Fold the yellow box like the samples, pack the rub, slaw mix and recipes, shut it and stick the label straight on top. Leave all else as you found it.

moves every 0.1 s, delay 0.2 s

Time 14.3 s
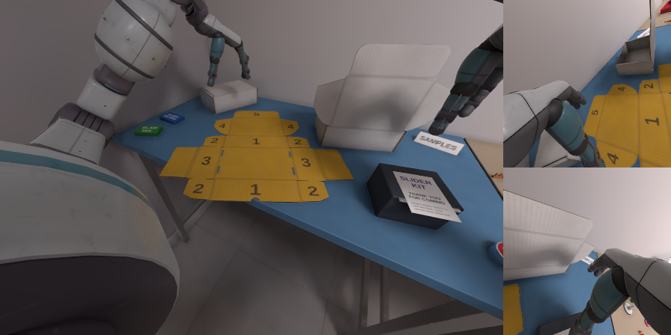C542 R594536330499600500579501561119t521486652i530630654m506630655e623510213 L478538412500600500421501439119t521513652i530370654m506370654e382558355 E552542

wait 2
R500500500 L500501500
R500501500e500498499 Le500500499
Re500497499
Re500496498 Le500498498
Re500496498 Le500499498
Re500495498 Le499498497
Re500494498 Le499498497
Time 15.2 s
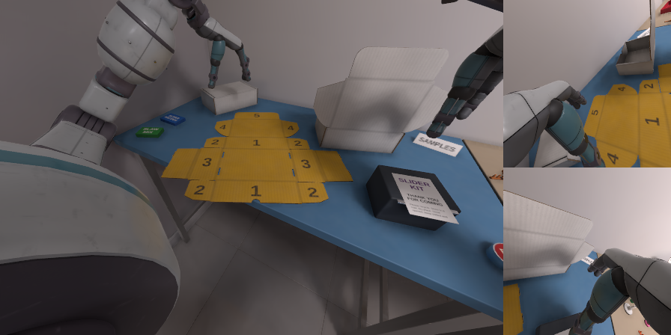C542 R594538331499600500579500561119t521486652i530630654m506630655e623511213 L478541412501600500421501439119t521513652i530370654m506370654e382560355 E552542

Re499493498 Le499497496
Re499492497 L500501500e500498495
Re499491497 Le500497495
Re499491497 Le500497495
R500502500e499491497 Le499497494
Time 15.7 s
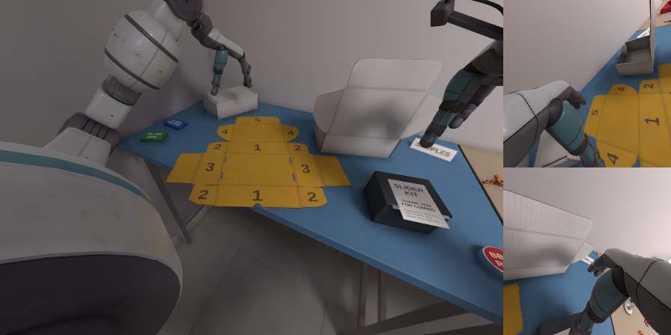C542 R596544332499600500579501561119t521486652i530630654m506630655e624514213 L479547413501600500421501439119t521513652i530370654m506370654e383565354 E552542

Re499490497 L500500500e500496494
R500501500e499489497 Le500496493
Re499489497 Le500496493
Re499488497 Le500495493
Re499490497 Le500495493
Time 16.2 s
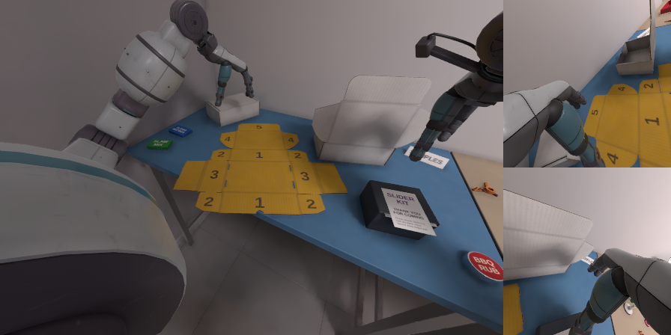C542 R598555333499600500579501561119t521486652i530630654m506630655e626519213 L481557415500600500421501439119t521513652i530370654m506370654e385573353 E552542

Re499489497 Le500494492
R500501500e498488497 Le500494492
Re498487497 Le500494491
Re498487497 Le500494491
R500500500e498487497 L500501500e500493491
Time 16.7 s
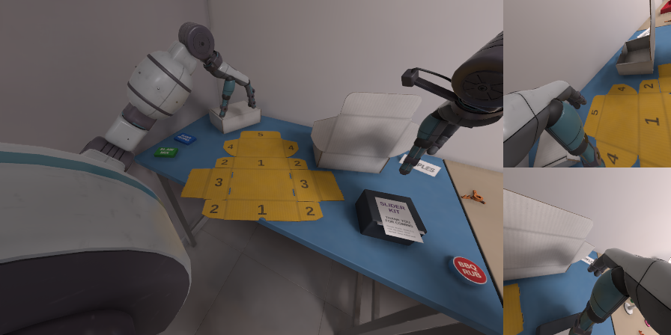C542 R600566335499600500579501561119t521486652i530630654m506630655e627525213 L483569417500600500421501439119t521513652i530370654m506370654e387582351 E552542

Re497488497 Le499493491
Re497487497 Le500492491
Re496486497 Le500491490
Re496484497 Le500491489
Re495484497 L499500499e500490489
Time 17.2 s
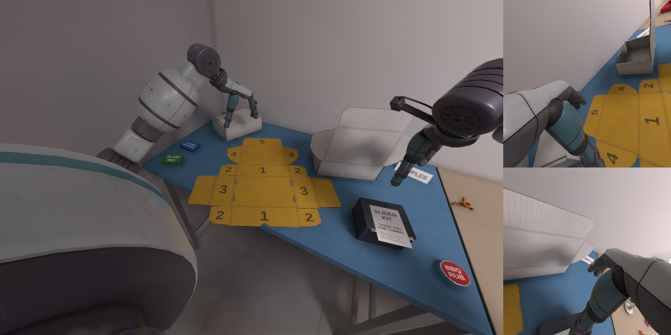C542 R603578337499600500579501561119t521486652i530630654m506630655e629530214 L486581419500600500421500439119t521513652i530370654m506370654e390591348 E552542

Re494484497 Le500490489
Re493483497 L500500500e500489489
Re492481497 Le501488489
Re491480496 L500500500e501488489
Re490481496 Le501489489
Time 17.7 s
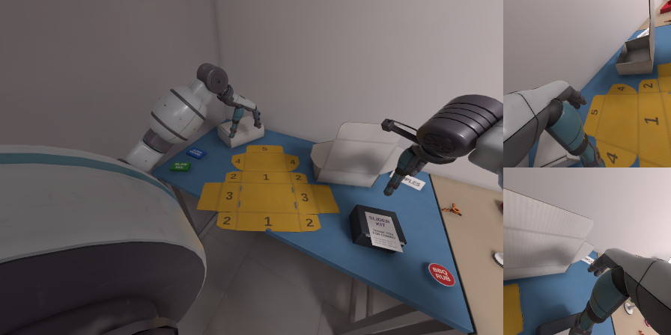C542 R607592341499600500579501561119t521486652i530630654m506630655e630536216 L491595422500600500421501439119t521513652i530370654m506370654e394600346 E552542

R500500499e491484497 Le501490490
Re492487497 Le501491492
Re493489497 L500499500e501493494
R500498500e493489498 L500498500e501493495
Re493490498 Le500494495
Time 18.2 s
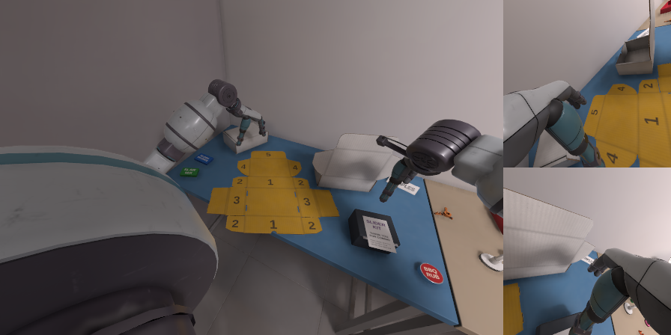C542 R613606345499600500579501561119t521486652i530630654m506630655e632541220 L497608427500600500421500439119t521513652i530370654m506370654e401607346 E552542

hold
R500498500e496494499 L500499500e501497497
Re497495499 L500499500e501497498
Le500496499
hold
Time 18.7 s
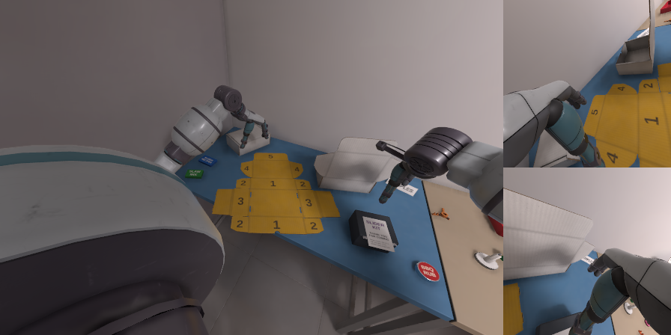C542 R617611348499600500579501561119t521486652i530630654m506630655e633543222 L500614430500600500421500439119t521513652i530370654m506370654e405610347 E552542

hold
hold
R500497500
hold
hold
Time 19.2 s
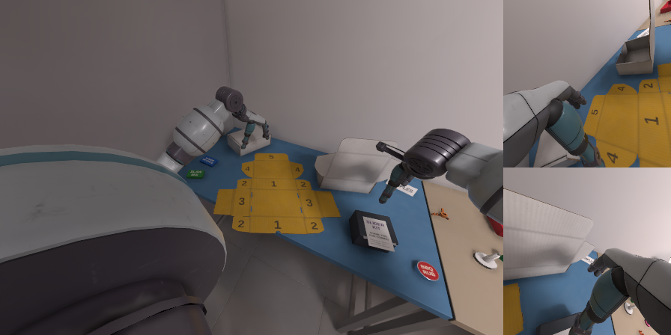C542 R618612349499600500579501561119t521486652i530630654m506630655e633542222 L501614431500600500421500439119t521513652i530370654m506370654e406611347 E552542

R501498500 L501499500
R502499499 L503499501 B500499501
R503499499 L505499501500501500500 B499499503
R504499498500501500500 L507499501 B499498505
R505498497 L509499501500501500500 B498498506
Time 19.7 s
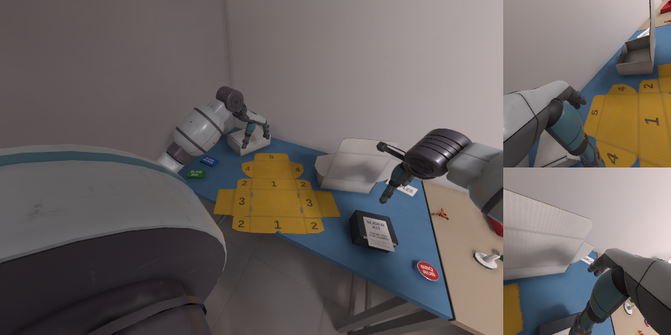C542 R618612349499600500579501561119t521486652i530630654m506630655e633542222 L502614431500600500421500439119t521513652i530370654m506370654e406611348 E552542

R506498496500502500500 L511499503500502499500 B498497507
R508499495500502500500 L513499503 B498497509
R510500494500502500500 L515500503500502500500 B498496511
R511500494500502500500 L518499503500502500500 B497495512
R512499493500503500500 L520499504500503500500 B497495513
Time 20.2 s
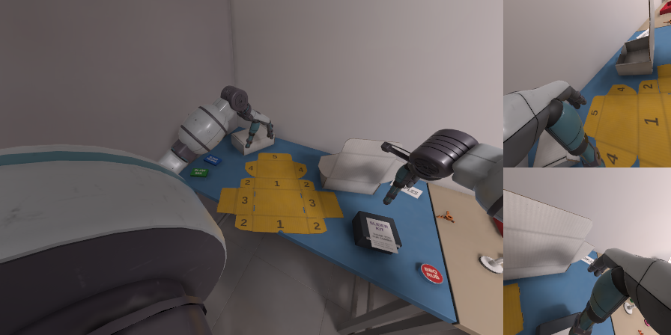C542 R621611347499600500581501559119t521486652i530630654m506630655e634542221 L507614432501600500419500441119t521513652i530370654m506370654e409610350 E552542

R512499492500503500500 L521499503501503500500 B497494514
R513499492500503500500 L522499504501503500500 B496494515
R514500491500503500500e503497491 L524500504500503499500 B496493517
R515499490500504499500e503496490 L526500504500504499500 B496493518
R515498489500504499500e503497490 L528500503500504500500 B496493519
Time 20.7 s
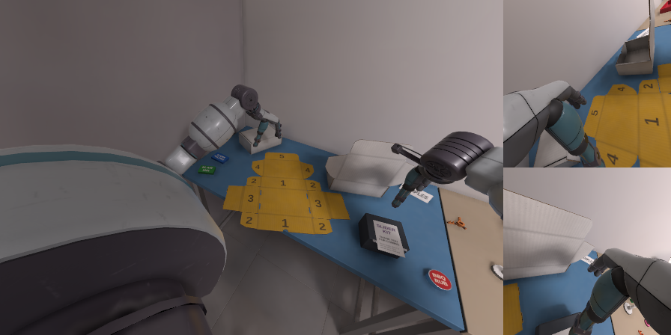C542 R627612343499600500583501555119t521486652i530630654m506630655e635543216 L518614434500600500416500445119t521513652i530370654m506370654e416608355 E552542

R516500489500504500500e503499489 L530500503500504500500 B495492520
R517501487500504500500 L531500503500504500500 B495492521
R518499486500504500500 L532499503501504499500 B494491522
R518499485500505500500 L534499502501505499500 B494491522
R518500485500505500500 L535500502500505500500 B494491523
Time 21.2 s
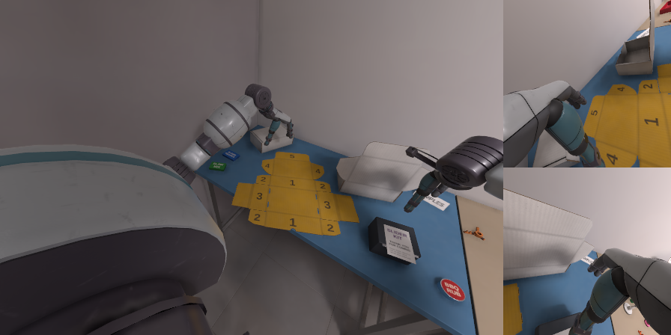C542 R635612338499600500587501549119t521486652i530630654m506630655e637542211 L532614435500600500413500451119t521513652i530370654m506370654e428607361 E552542

R518500484500505500500e503498486 L536499502500505500500 B495491524
R519500485500505500500e503497486 L537500501500505500500 B495490525
R520500484500505500500e503497486 L538501500500505500500 B494490526
R519500482500505500500 L538500499501505500500 B494490526
R518499481500505500500 L539498498501505499500 B493490526
